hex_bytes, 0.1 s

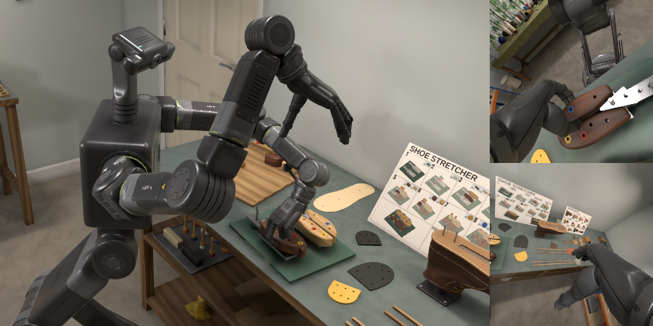R 161 444 969, 0 100 0, 100 0 5, 96, tips 15 -12 123, 21 106 124, 4 106 125, -13 107 122, -28 104 102. L 160 936 1291, 8 99 9, 82 -12 55, 38, tips 15 -20 124, 23 -75 125, 6 -73 125, -10 -43 56, -22 -42 51. Base. Camera 1022, 3 47 88, 100 -6 0

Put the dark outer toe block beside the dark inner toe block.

800800800800800800000800800800800800800800800800800800800800800800800800800800800800C22800800800800800800800800800800800800800800800800800800
